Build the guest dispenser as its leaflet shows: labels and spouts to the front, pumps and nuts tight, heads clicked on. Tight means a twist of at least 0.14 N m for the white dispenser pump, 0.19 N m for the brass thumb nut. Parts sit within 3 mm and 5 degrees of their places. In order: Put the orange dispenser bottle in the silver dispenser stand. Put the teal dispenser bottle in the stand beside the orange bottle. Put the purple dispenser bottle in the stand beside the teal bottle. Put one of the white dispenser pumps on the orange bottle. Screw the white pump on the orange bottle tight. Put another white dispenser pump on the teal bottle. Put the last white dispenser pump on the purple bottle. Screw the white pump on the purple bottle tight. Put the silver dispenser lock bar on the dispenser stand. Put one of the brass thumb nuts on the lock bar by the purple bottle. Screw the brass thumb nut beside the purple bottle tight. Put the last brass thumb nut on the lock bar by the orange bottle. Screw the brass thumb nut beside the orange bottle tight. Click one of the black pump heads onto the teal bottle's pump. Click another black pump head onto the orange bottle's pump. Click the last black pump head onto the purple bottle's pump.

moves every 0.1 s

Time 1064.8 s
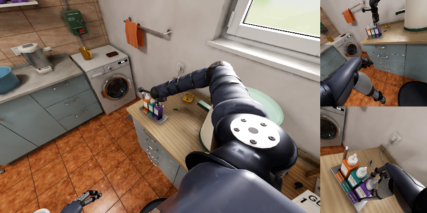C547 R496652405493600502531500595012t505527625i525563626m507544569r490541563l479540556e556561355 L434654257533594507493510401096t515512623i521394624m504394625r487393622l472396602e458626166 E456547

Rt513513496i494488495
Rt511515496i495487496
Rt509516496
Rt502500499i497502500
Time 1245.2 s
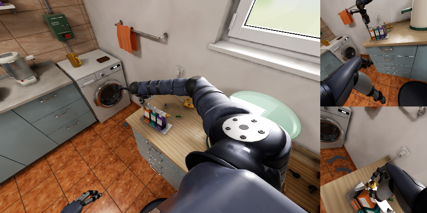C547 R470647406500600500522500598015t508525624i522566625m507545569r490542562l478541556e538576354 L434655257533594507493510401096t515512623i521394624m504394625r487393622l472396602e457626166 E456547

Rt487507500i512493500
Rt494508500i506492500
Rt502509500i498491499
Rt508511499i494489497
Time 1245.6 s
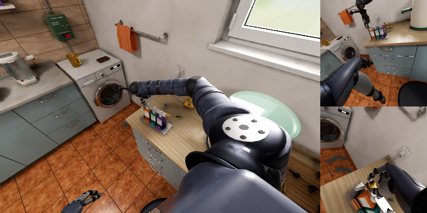C547 R470647406500600499522501598002t500533624i529556625m507545569r490542562l478541556e537576354 L434655257533594507493510401096t515512623i521394624m504394625r487393622l472396602e457626166 E456547

Rt509511499i493490497
Rt510507500i496494498
Rt510506499i496494498
Rt511507498i496494497
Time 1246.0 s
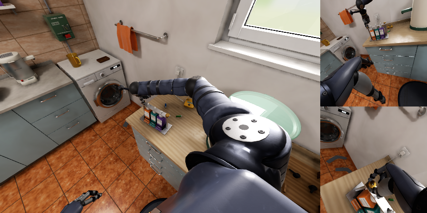C547 R470647406500600500522500598004t502532625i526556625m507545569r490542562l478541556e538576354 L434655257533594507493510401096t515512623i521394624m504394625r487393622l472396602e457626166 E456547

Rt511508498i495494497
Rt511508498i494494497
Rt511509497i494493497
Rt511511497i495492497
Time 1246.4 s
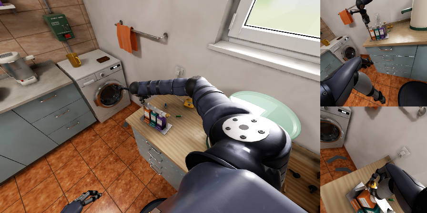C547 R470647406500600500522500598010t509528624i520561626m507545569r490542562l478541556e538576354 L434655257533594507493510401096t515512623i521394624m504394625r487393622l472396602e457626166 E456547

Ri496491497
Rt508512497
Rt502499500i498503500
Rt500496499i500506500
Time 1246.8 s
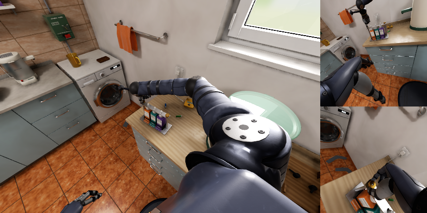C547 R470647406500600500522500598013t514527625i515563626m507545569r490542562l478541556e537576354 L434655257533594507493510401096t515512623i521394624m504394625r487393622l472396602e457626166 E456547

Rt498496500i502505500
Rt493499500i507502500
Rt488503500i512497500
Rt486507500i513493500
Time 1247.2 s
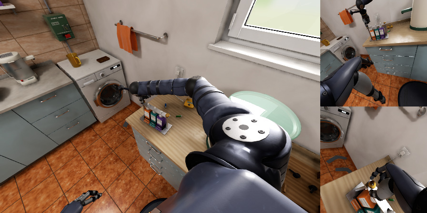C547 R470647406500600500522501598014t505526625i525565626m507545569r490542562l478541556e538576354 L434655257533594507493510401096t515512623i521394624m504394625r487393622l472396602e457626166 E456547

Rt491508499i508492499
Rt499509500i501492499
Rt506511499i495490498
Rt509511499i493489497
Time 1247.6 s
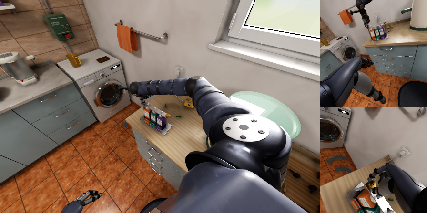C547 R470647406500600499522501598002t500533624i528556625m507545569r490542562l478541556e537576354 L434655257533594507493510401096t515512623i521394624m504394625r487393622l472396602e457626166 E456547

Rt510507499i495493498
Ri496494498
Rt511507499i496494497
Rt511508498i495494497
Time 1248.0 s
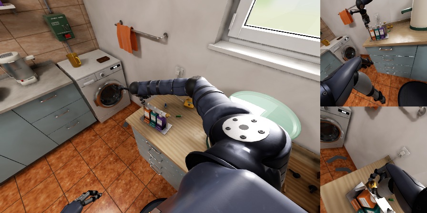C547 R470647406500600500522500598004t503532624i526557625m507545569r490542562l478541556e538576354 L434655257533594507493510401096t515512623i521394624m504394625r487393622l472396602e457626166 E456547

Rt512508498i495494497
Rt511509497i494493497
Rt511510497i495492497
Ri496491497
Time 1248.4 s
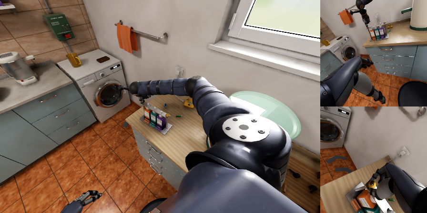C547 R470647406500600500522500598010t511528625i518561626m507545569r490542562l478541556e538576353 L434655257533594507493510401096t515512623i521394624m504394625r487393622l472396602e457626166 E456547

Rt508512497
Rt502500500i498502500
Rt501497500i499505500
Rt500496499i500505499
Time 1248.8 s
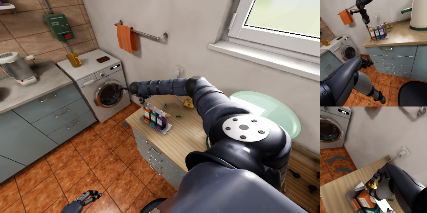C547 R470647406500600500522500598014t514526625i516565626m507545569r490542562l478541556e538576354 L434655257533594507493510401096t515512623i521394624m504394625r487393622l472396602e457626166 E456547

Rt496498499i504503499
Rt490501500i510499500
Rt486506500i513495500
Rt488508500i511493500
